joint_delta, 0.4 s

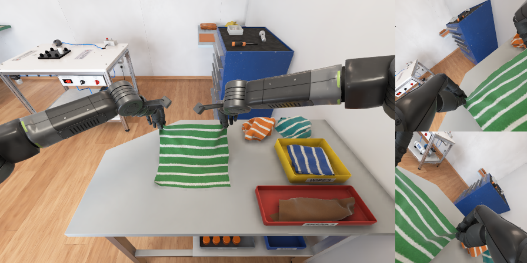R joints 115 21 -125 90 66 -51 73, 602 -98 146, 7 -14 -99, 99 14 5, 0, tips 14 40 124, 20 50 125, 4 48 126, -13 48 121, -28 49 109. L joints 84 39 -83 91 58 -60 52, 602 138 138, 3 -12 -99, -99 14 -4, 0, tips 14 -45 125, 21 -53 126, 4 -48 126, -13 -47 121, -27 -49 109. Torso joints 277. Base. Head 0 40. Camera 105 1 573, 73 0 -68, 0 -100 0

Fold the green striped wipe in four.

R480534511598353452621500t503523490i499488495m501493496r500500500l500500500 L467542494596390518584501t504476490i499518493m501507497r500500500l500500500 T501 B500500500
